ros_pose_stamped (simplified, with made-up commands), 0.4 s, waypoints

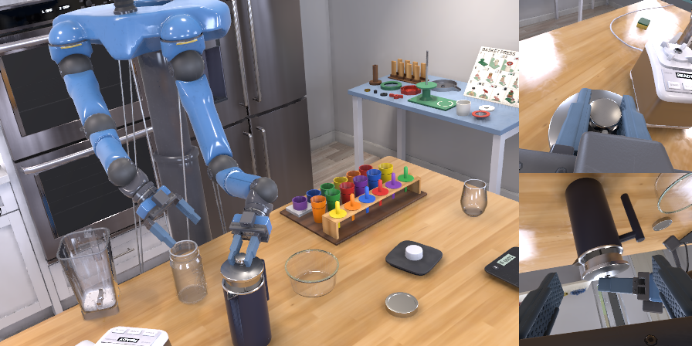R 602 389 288, 13 73 -67, -96 27 12, 94. L 665 567 260, 94 -2 -34, -2 -100 0, 31. Base. Camera 1701 1037 1049, -84 -32 -44, -30 95 -11
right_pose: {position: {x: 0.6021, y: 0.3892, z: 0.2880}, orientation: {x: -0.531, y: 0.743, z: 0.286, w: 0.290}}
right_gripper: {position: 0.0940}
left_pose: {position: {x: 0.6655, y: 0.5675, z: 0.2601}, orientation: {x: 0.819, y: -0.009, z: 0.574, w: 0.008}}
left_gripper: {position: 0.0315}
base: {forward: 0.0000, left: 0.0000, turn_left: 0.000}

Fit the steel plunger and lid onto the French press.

right_pose: {position: {x: 0.6031, y: 0.3904, z: 0.2877}, orientation: {x: -0.531, y: 0.743, z: 0.286, w: 0.289}}
left_pose: {position: {x: 0.6663, y: 0.5686, z: 0.2535}, orientation: {x: 0.814, y: 0.114, z: 0.565, w: -0.078}}
left_gripper: {position: 0.0100}
base: {forward: -0.0001, left: 0.0001, turn_left: 0.000}
